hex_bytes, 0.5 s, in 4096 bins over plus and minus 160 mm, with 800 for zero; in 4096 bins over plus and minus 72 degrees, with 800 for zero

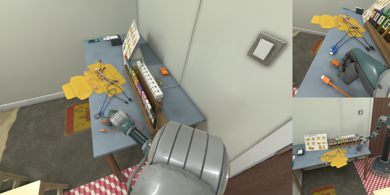R -234 712 451, -42 90 -5, -11 0 99, 0, tips 18 38 106, 19 51 108, 7 44 65, -10 42 58, -22 41 52. Base. Head -64 47. Camera 1514, 0 73 68, 100 0 0

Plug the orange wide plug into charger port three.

9EA8DC4028115717D1FF67FE8057FA7FD7F47FB80180A7DD80280C7E97FB7FF7F4800800800800800
